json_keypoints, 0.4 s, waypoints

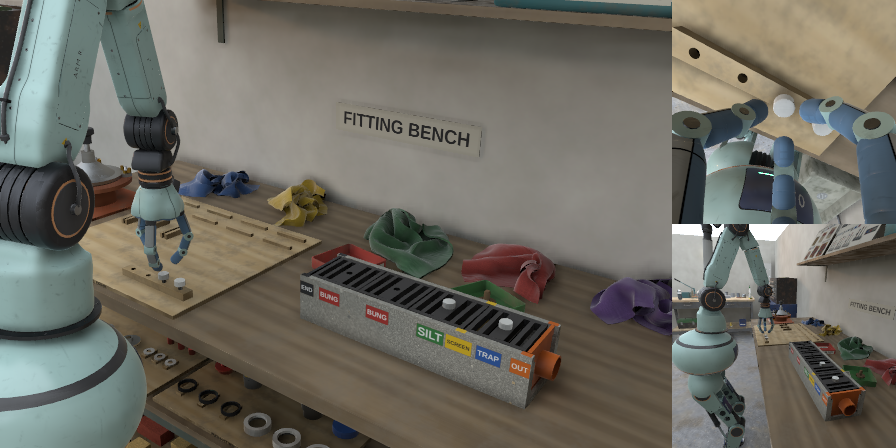R 274 101 74, 0 0 -100, -1 -100 0, 30, tips 0 -23 147, 20 11 147, -20 11 147. Base. Camera -472 -834 616, 76 54 -37, 59 -81 2
{"arm": {"points": [273.6, 101.3, 193.6, 274.0, 126.3, 73.7, 273.6, 76.6, 73.6], "thumb": [0.0, -22.9, 146.5], "index": [19.9, 11.3, 146.5], "middle": [-19.8, 11.2, 146.7]}, "base": [0.0, 0.0, 0.000]}

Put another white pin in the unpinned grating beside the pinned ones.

{"arm": {"points": [273.2, 101.6, 164.7, 273.5, 126.8, 44.7, 273.1, 76.8, 44.6], "thumb": [0.0, -23.5, 146.6], "index": [19.8, 11.8, 146.0], "middle": [-19.7, 11.3, 146.2]}, "base": [0.0, -0.2, 0.000]}
